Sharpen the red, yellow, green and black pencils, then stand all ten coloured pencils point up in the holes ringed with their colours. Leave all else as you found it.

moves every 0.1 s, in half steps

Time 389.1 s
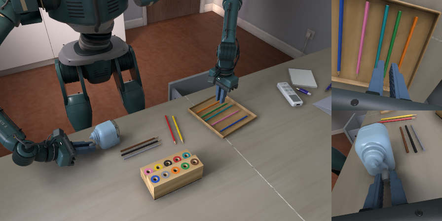C541 R438683417575542550556500417013e347622430 L554677473500600499440501580011e560584538

hold
hold
L483520491
L470540484503500500500e499510457
L476544489e498510456
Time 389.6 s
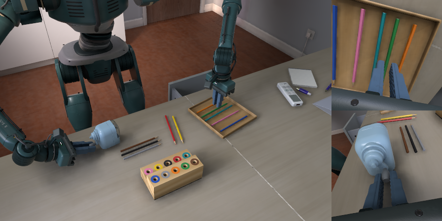C541 R438683417575542550555500417013e347622430 L550682471500600501440499580011e560585533

L492538497
L499530501
L500524500
L500514500
hold
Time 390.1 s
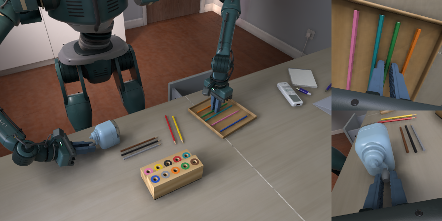C541 R438683417575542550555500417013e347621430 L549688471500600501440500580011e560588529

L500506500500500500489
hold
hold
hold
hold
